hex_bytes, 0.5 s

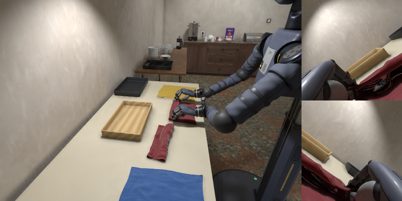R 189 578 1182, -68 72 13, -71 -70 14, 0, tips 14 39 124, 20 51 126, 4 49 125, -13 51 122, -28 67 109. L 143 577 948, -68 72 13, 71 69 -14, 0, tips 15 -40 125, 22 -52 126, 4 -49 125, -12 -51 122, -29 -53 110. Base. Camera 1409, 0 44 90, 100 1 0

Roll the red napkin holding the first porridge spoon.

800800800800800800B297FC71B82E7F98C980D80E8A280080F8647EF800819800800800800800800800B287F48FC82C80474C7FF8077647FC7F976680281E7897EC800800800
